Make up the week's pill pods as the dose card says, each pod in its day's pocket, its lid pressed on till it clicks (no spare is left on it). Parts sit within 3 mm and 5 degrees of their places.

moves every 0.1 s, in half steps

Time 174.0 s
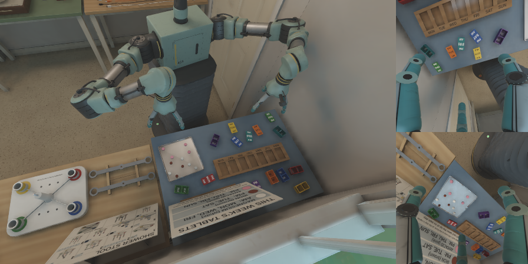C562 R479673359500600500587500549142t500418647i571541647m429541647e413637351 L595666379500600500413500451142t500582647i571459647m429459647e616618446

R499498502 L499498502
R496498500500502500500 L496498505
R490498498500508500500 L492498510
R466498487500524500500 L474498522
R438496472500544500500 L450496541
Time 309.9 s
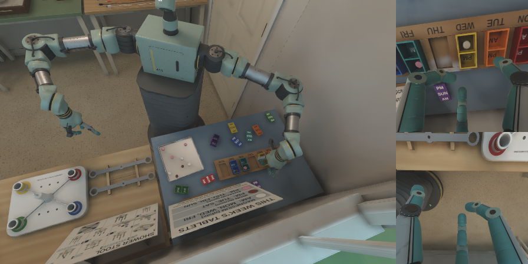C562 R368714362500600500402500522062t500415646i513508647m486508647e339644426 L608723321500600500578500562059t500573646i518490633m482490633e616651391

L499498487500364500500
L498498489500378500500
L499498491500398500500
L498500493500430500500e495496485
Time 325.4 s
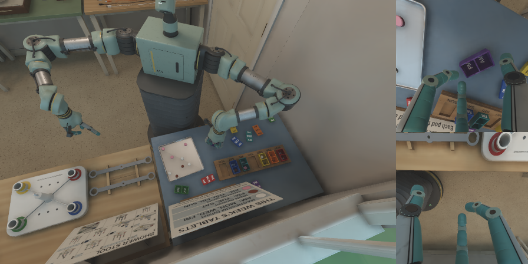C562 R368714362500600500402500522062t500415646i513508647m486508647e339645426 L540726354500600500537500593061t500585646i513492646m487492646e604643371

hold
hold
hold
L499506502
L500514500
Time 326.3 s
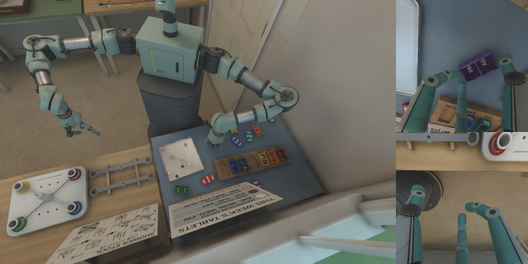C562 R368714362500600500402500522062t500415646i513508647m486508647e339645426 L540731354500600500537500593061t500585646i513492646m487492646e603645370

L500512500500500500500
L502506501
hold
hold
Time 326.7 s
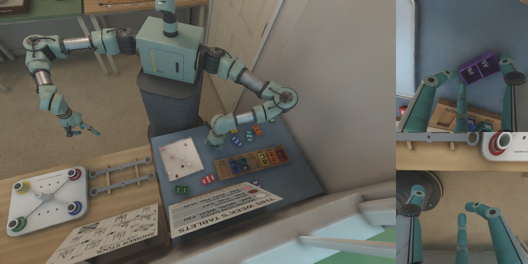C562 R368714362500600500402500522062t500415646i513508647m486508647e339645426 L540733354500600500537500593061t500585646i513492646m487492646e603646369

hold
Lt500493500
hold
Lt500492500
Lt500486500
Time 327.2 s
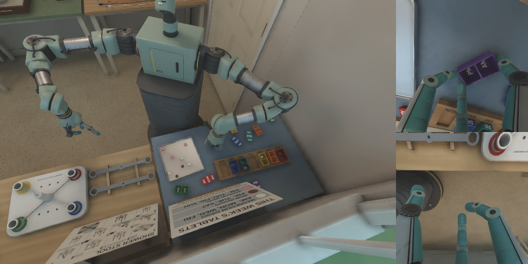C562 R368714362500600500402500522062t500415646i513508647m486508647e339645426 L540733354500600500537500593056t500578646i513492646m487492646e603646369

Lt500484499
Lt500483499i500501500
L499498502t500479498i500504500m500504500
Lt500480500i500509499m500508499
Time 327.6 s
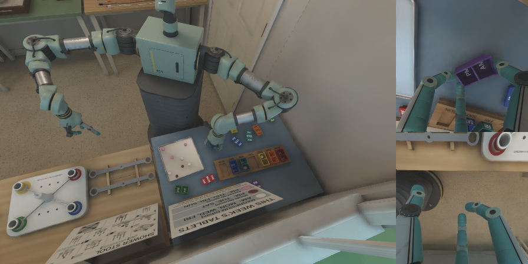C562 R368714362500600500402500522062t500415646i513508647m486508647e339645426 L540733354500600500537500593054t500569644i513488647m487488647e603646369

Lt500481503i500513498m500513498
Lt500486506i500518496m500518496
Lt500486507i498519495m502520495
hold
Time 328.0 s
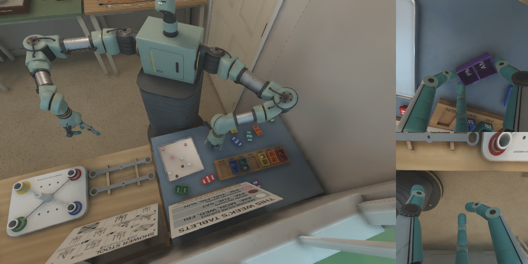C562 R368714362500600500402500522062t500415646i513508647m486508647e339645426 L540733354500600500537500593053t500573646i513492647m486492647e603646369

hold
hold
L501490503
L502476501
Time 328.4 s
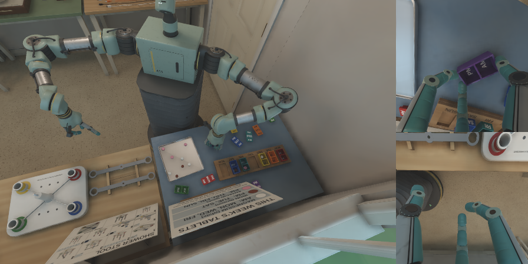C562 R368714362500600500402500522062t500415646i513508647m486508647e339645426 L540733354500600500537500593054t500575647i513494647m486494647e603646369

L506450490500496500500
L510428474497488501500
L523426440497474503500
L533436408495460507500
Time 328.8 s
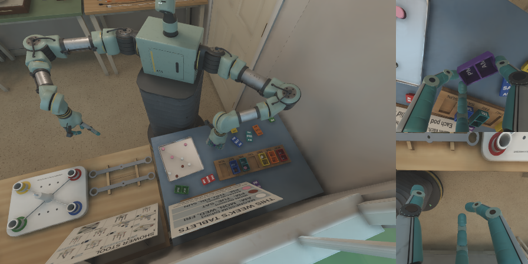C562 R368714362500600500402500522062t500415646i513508647m486508647e339645426 L542724350499600499532501595054t500575647i513494647m486494647e605642372

L547458372494446510500
L554476352493436512500
L559494345493434512500
L556504352495436513500
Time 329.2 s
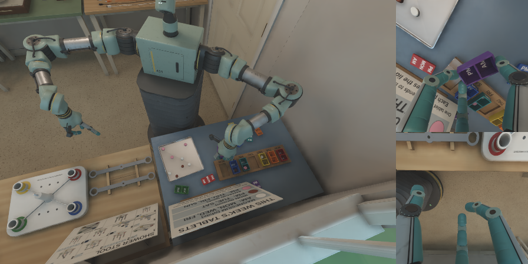C562 R368714362500600500402500522062t500415646i513508647m486508647e339645426 L549719328494600495501505600054t500575647i513494647m486494647e606642374

L546518380496448511500e477508470
L533528412497462507500e478508472
L522528448496478505500
L510522474
